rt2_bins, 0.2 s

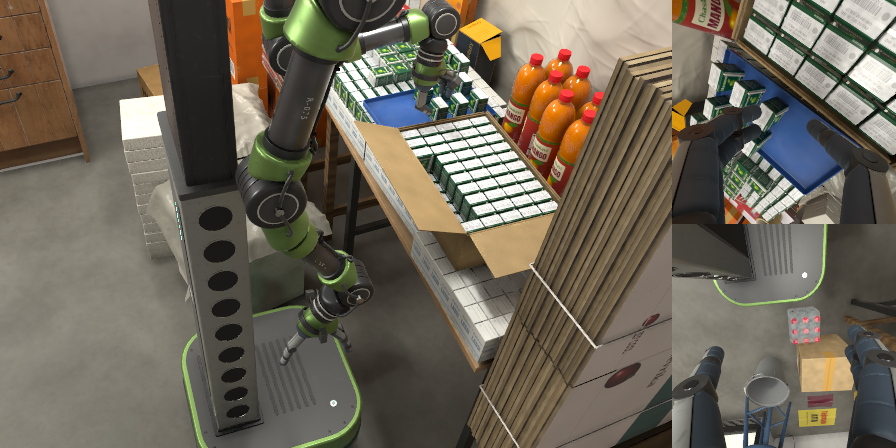R 56 -221 700, 0 0 -100, 100 0 0, 126, tips 0 -75 146, 12 74 147, -12 74 147. L 499 196 1012, 41 17 -90, -79 -43 -44, 48, tips 0 33 146, 12 -32 146, -12 -32 146. Base. Camera -231 -987 1976, 26 64 -72, 94 -33 5

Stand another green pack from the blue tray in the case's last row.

0 128 128 128 128 128 128 0 128 128 128 128 128 128 128 128 128 140 147 124 133 126 88 158 128 128 128 128 128 128 128 128 128 128 128 128
